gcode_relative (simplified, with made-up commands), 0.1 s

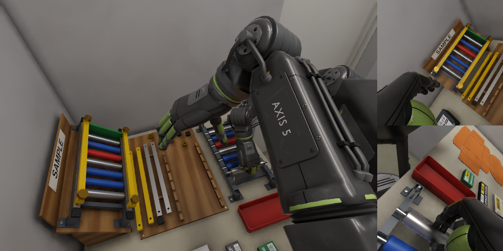R 285 -128 66, 6 -12 -99, -41 90 -14, 18, tips 16 30 124, 24 64 125, 7 63 125, -10 42 56, -22 42 51. L 455 89 460, 0 0 -100, -100 0 0, 96, tips 15 12 123, 21 -106 124, 4 -106 125, -13 -107 122, -28 -104 102. Base. Camera 408 379 782, 14 -70 -70, -99 -13 -6

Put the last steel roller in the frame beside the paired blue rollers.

T1 G91 G1 X0.0 Y0.0 Z0.0 A0.0 B0.0 C0.0 S3.4
T1 M100 (thumb) 0.0 -1.1 0.0
T1 M100 (index) 0.1 1.6 -0.1
